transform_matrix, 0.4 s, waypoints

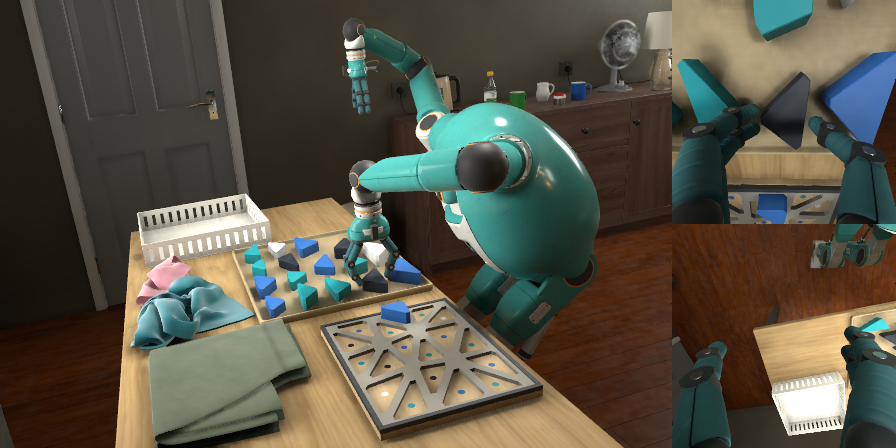R 299 -400 1093, 0 0 -100, 0 100 0, 126, tips 0 -75 146, 12 74 147, -12 74 147. L 424 263 801, 0 0 -100, -100 -10 0, 54, tips 0 36 145, 12 -35 147, -12 -35 147. Base. Camera 658 1480 1361, -12 -94 -33, -98 16 -9
right matrix: -1.000 0.001 0.001 0.299 0.001 1.000 0.000 -0.400 -0.001 0.000 -1.000 1.093; gripper: 0.126; thumb: 0.000 -0.075 0.146; index: 0.012 0.074 0.147; middle: -0.012 0.074 0.147
left matrix: 0.097 -0.995 0.000 0.424 -0.995 -0.097 -0.001 0.263 0.001 0.000 -1.000 0.801; gripper: 0.054; thumb: 0.000 0.036 0.145; index: 0.012 -0.035 0.147; middle: -0.012 -0.035 0.147
base: 0.000 0.000 0.000

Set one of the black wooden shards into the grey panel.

left matrix: 0.097 -0.995 0.001 0.424 -0.995 -0.097 -0.002 0.263 0.002 -0.001 -1.000 0.791
